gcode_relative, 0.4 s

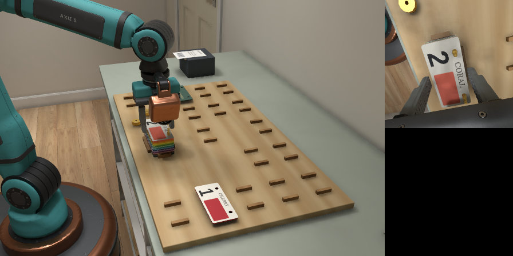R 479 -42 76, 0 0 -100, 92 40 0, 62. Camera 665 -916 565, -9 87 -49, 99 11 0

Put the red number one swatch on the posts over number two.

G91 G1 X27.6 Y-40.1 Z12.5
